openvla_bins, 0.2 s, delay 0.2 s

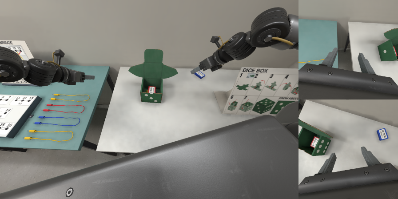R 278 -172 582, -26 11 96, 85 -44 29, 76. L -345 -129 569, 20 -16 97, 96 25 -16, 62. Base. Camera 630, 0 -55 -84

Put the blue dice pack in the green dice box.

145 120 155 123 130 125 177 128 128 128 128 128 128 144 128 128 128
